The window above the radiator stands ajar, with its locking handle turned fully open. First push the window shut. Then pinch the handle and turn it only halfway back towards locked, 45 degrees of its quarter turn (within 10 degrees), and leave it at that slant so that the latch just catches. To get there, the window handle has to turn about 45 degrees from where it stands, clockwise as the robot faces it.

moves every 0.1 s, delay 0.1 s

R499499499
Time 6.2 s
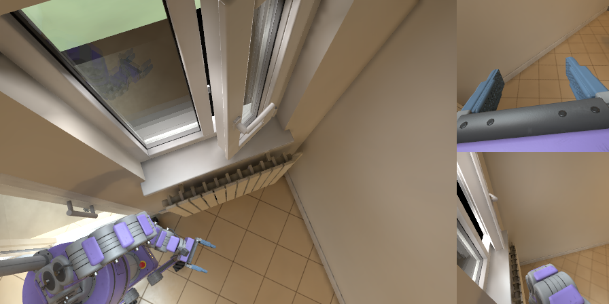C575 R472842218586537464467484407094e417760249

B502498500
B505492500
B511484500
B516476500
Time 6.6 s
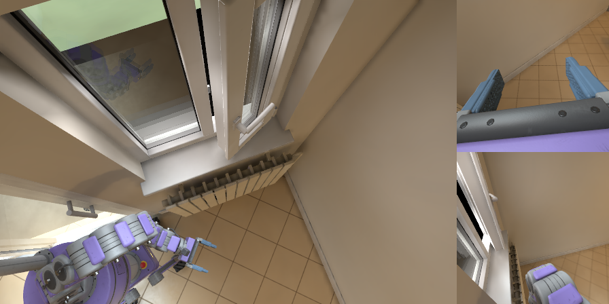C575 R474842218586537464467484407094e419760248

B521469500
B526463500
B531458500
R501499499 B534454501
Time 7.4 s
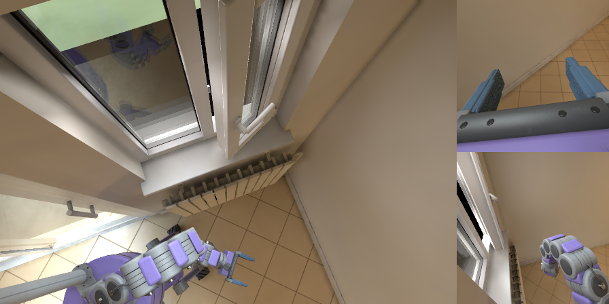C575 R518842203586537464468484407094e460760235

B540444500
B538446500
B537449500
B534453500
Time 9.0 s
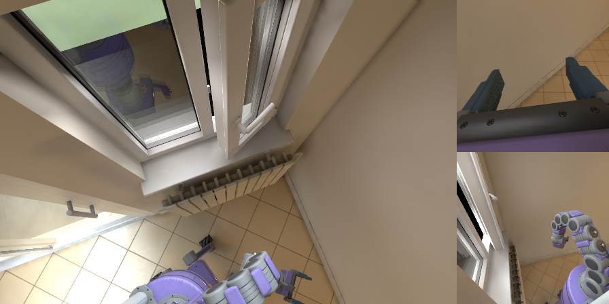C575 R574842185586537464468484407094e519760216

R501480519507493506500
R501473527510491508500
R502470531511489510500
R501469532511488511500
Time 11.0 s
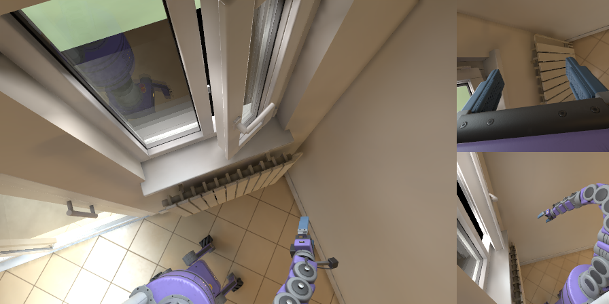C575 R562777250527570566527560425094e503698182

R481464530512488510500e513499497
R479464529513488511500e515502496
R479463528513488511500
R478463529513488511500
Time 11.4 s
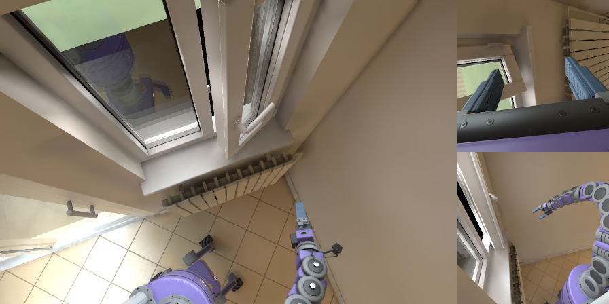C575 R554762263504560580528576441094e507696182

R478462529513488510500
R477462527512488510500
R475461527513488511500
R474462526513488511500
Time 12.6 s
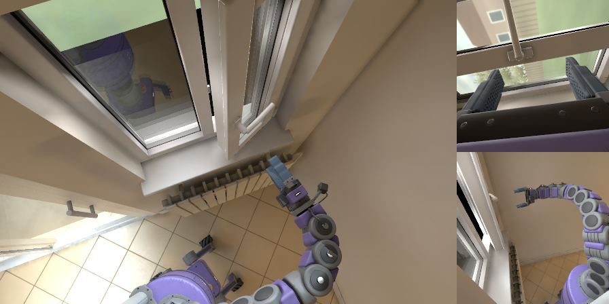C575 R522715296445504583503600497094e518703199

R496493503
hold
hold
hold
hold
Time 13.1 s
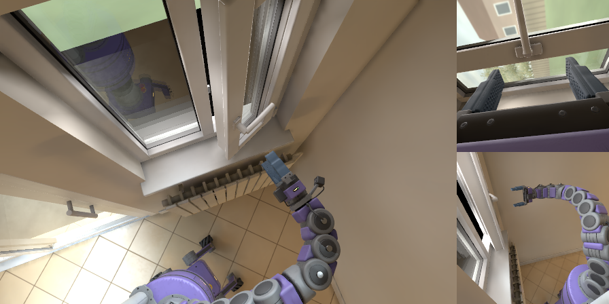C575 R520713298442500582500600500094e518704202

R499498498
hold
R499498498
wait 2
R490496510
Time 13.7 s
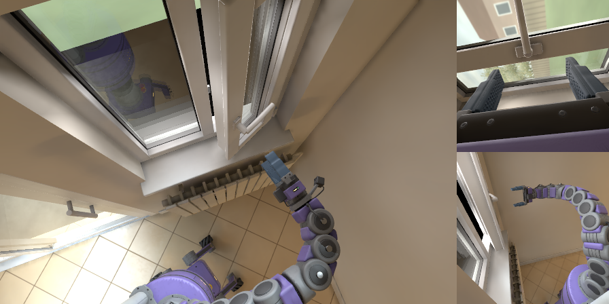C575 R520713298443500582500600500094e518704202

R480494523
R472493534
R469493537e485501528
R470494535e485503527
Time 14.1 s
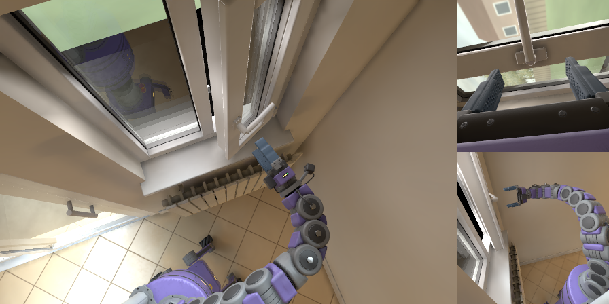C575 R512711309442500582500600500094e514703209

R472495532
R476497526
R482499520500501501500
R485498516501505501500
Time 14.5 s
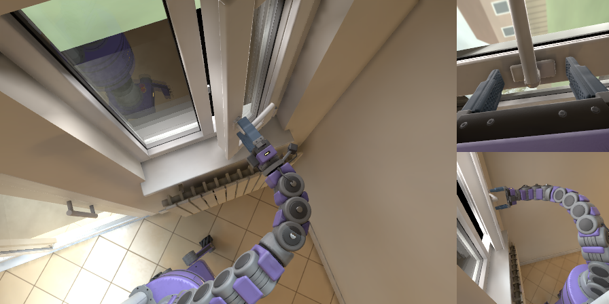C575 R501710323442500582500600500094e507703219

R483497515501509500500
R480497518500512500500
R479497522500514500500
R479497524501515501500
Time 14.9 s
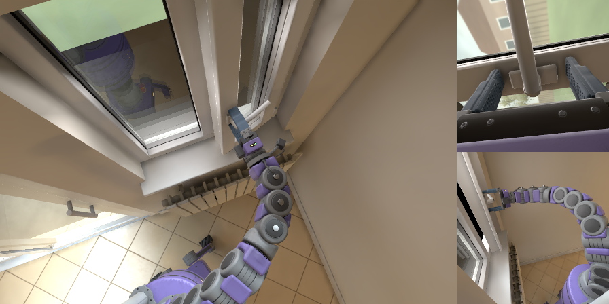C575 R494710331455500589500600500094e499700221

R481497525501514501500
R484498523500513501500
R487498520500511501500
R490497516500509501500
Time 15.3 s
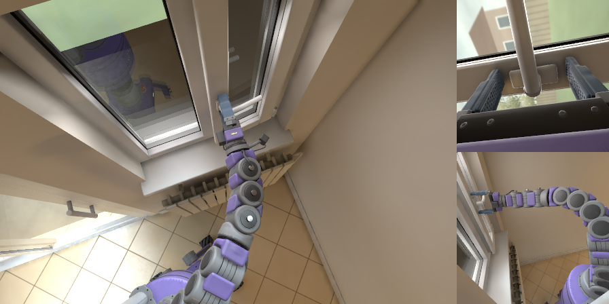C575 R487710342474500597500600500094e487697224

R492498512500507501500
R494498509
R496498508
R496498507501500500500
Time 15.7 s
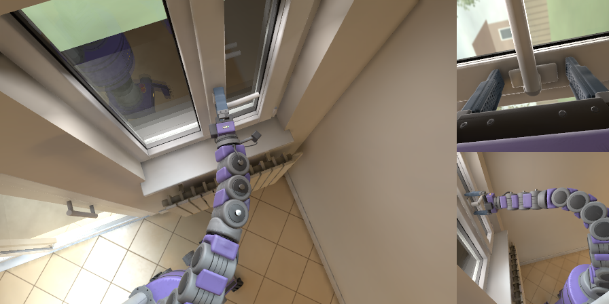C575 R485710346482501598500600499094e482697227

hold
hold
R504498501
R514498496
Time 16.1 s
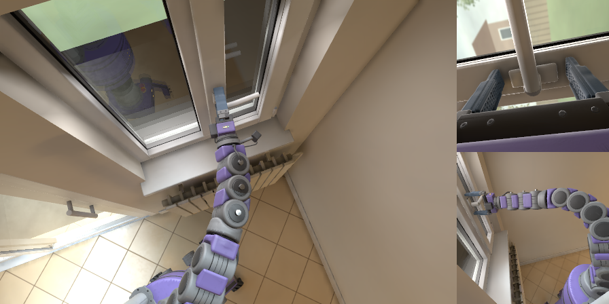C575 R485710346482501598500600499094e481697228

R527498495
R537497498501501500460
R541497504501500500460
R539498508500500500460
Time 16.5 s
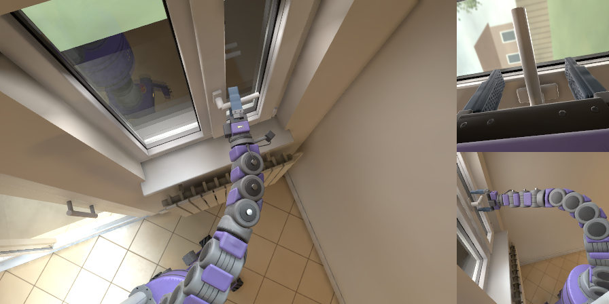C575 R498710347482500598500600500087e487699228

R533498508500500500460
R523497506501500500462
R514497502
R504498499
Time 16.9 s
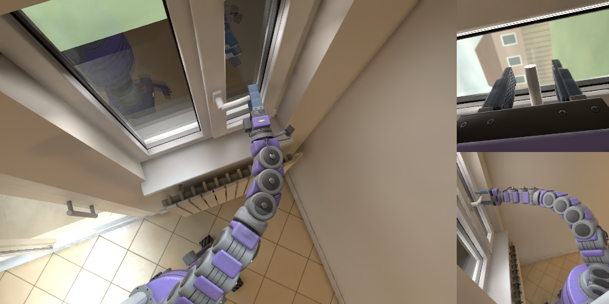C575 R511710351482500598500600500051e494703234

hold
R498497498500500500462
hold
R500498498
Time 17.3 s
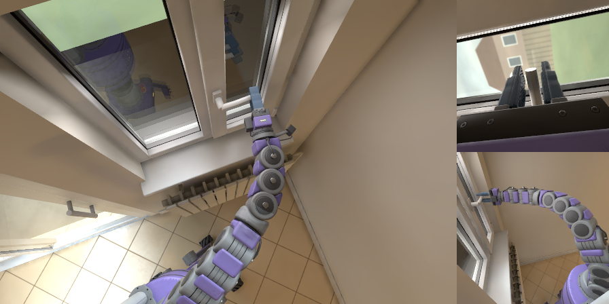C575 R511710351482500598500600500023e495704235

hold
R499498499500500501500
R499499500498500507500
R498500501495500513500
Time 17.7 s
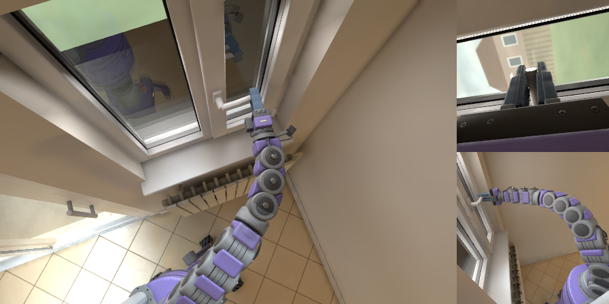C575 R511710351482500598499600500017e495704235

R498503501495500514500
R497507501495500514500
R497512501494500515500
R496517501493500515500
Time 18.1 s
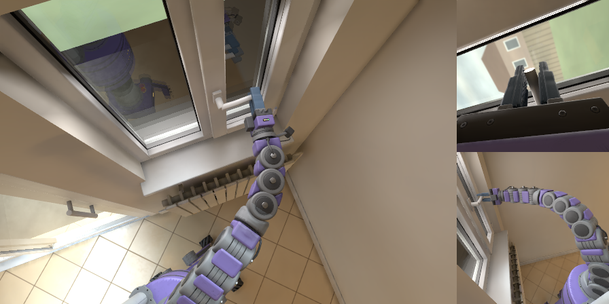C575 R511710351482502598483598495022e495703236

R496519500493499516500
R494519500493499516500
R493519500493499516500
R492519499492499515500
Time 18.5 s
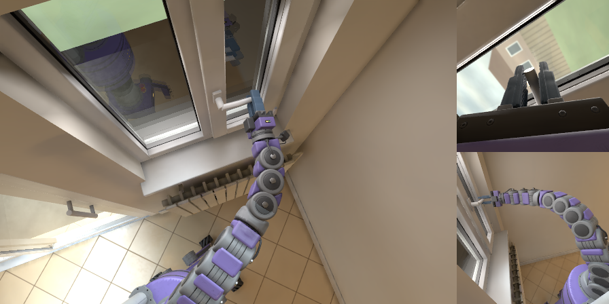C575 R511715351481505598464593489022e495704236

R491519499492499515500
R490519498492499515500
R489518498493499515500
R489517498493499515500
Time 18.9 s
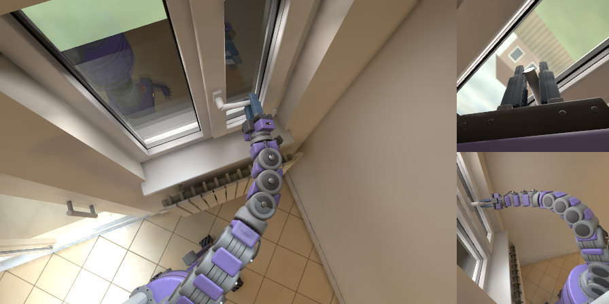C575 R509720350480508598447583483022e494704236

R488516498493499515500
R487515497493498515500
R486515497493498515500
R485515496492498516500
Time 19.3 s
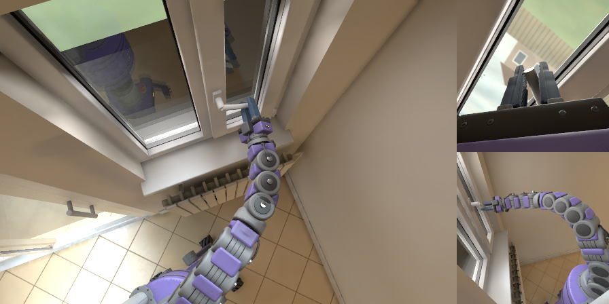C575 R507725349479510597433571478022e493705235

R485514496493498515500
R485512497494498513500
R488509497495498509500
hold
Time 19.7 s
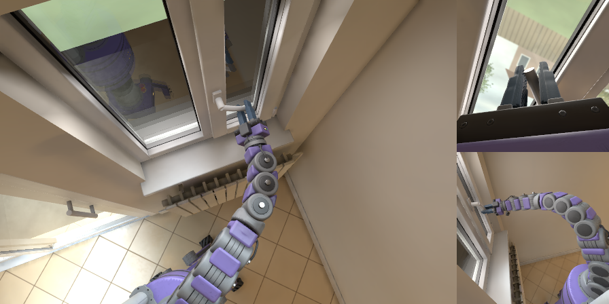C575 R504729348477513596423558474022e492704235

R492504499
hold
R492503499498498503540
R495501498499499502540
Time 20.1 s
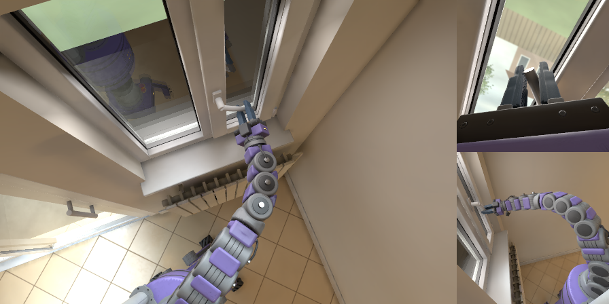C575 R504729348476513596422557473022e492704235

R499498497500500501540
R504496495501501500540
R505497491500500500540
R506497481500499500540e507499487
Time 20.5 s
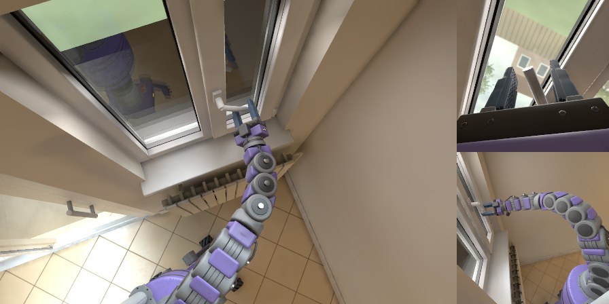C575 R504729347477513596422557474055e492704234

R508497472500500500535e509497478
R511496465
R511495461
R511496463
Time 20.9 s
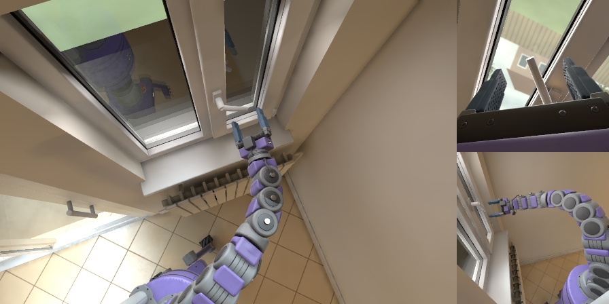C575 R508728335477513596422557474091e495702224

R509497467
R507497475
R505497482
R502498491
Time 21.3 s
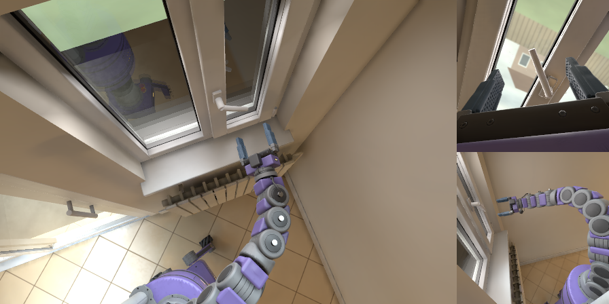C575 R511727323477513596422557474094e497699213

R500499496
hold
hold
hold
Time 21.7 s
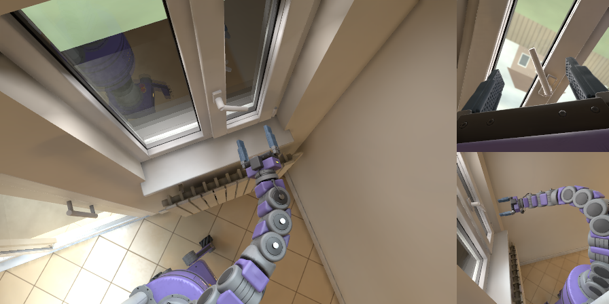C575 R512727321477513596422557473094e497698211

hold
R500498498
hold
hold
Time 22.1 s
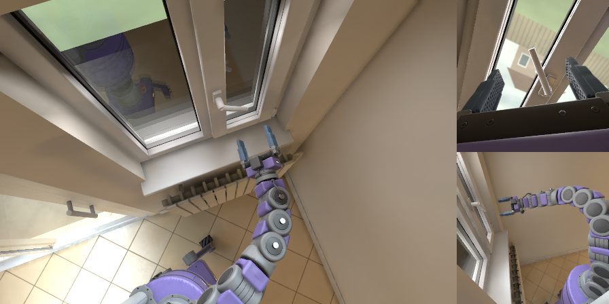C575 R512727321477513596422557473094e497698211

hold
hold
hold
hold
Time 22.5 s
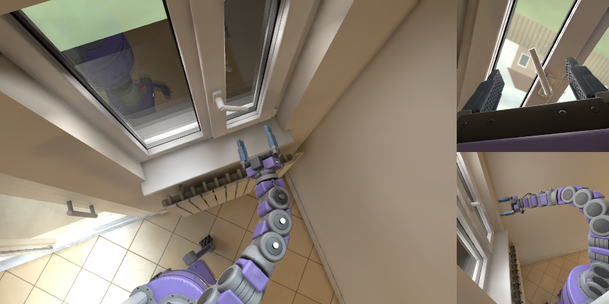C575 R512727321477513596422557473094e497698211

done
